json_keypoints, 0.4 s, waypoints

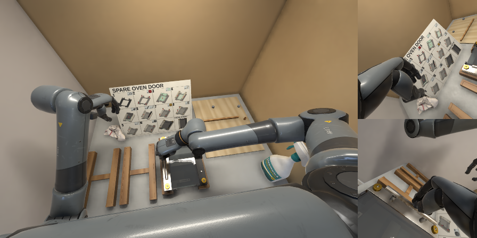R 345 24 92, -1 17 -98, -5 98 18, 0, tips 16 44 122, 24 51 124, 6 49 123, -13 52 121. L 501 219 248, 0 0 -100, -90 43 0, 25, tips 17 -26 123, 25 -68 124, 6 -68 124, -13 -41 67. Base. Camera 122 -10 708, 57 -8 -82, -14 -99 0
{"right": {"points": [346.0, 2.8, 210.3, 345.2, 13.9, 90.4, 344.2, 33.6, 93.9], "thumb": [15.8, 44.1, 121.8], "index": [23.8, 50.7, 124.3], "middle": [5.6, 49.4, 123.4], "ring": [-13.0, 51.7, 120.8]}, "left": {"points": [501.1, 219.1, 367.7, 480.8, 228.9, 247.6, 521.8, 209.3, 247.7], "thumb": [16.9, -25.8, 123.1], "index": [25.4, -67.7, 124.2], "middle": [5.6, -67.9, 124.3], "ring": [-13.1, -40.5, 66.9]}, "base": [0.0, 0.0, 0.000]}

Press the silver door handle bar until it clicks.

{"right": {"points": [346.1, 2.8, 206.2, 345.4, 13.9, 86.3, 344.4, 33.6, 89.8], "thumb": [21.6, 74.4, 104.2], "index": [21.8, 30.9, 113.6], "middle": [5.6, 40.4, 118.1], "ring": [-13.5, 52.3, 120.8]}, "left": {"points": [501.0, 219.1, 367.7, 480.6, 228.9, 247.6, 522.0, 209.2, 247.7], "thumb": [16.1, -25.9, 123.1], "index": [25.6, -68.2, 124.3], "middle": [5.6, -68.6, 124.8], "ring": [-13.2, -40.5, 67.0]}, "base": [-0.1, 0.0, 0.000]}
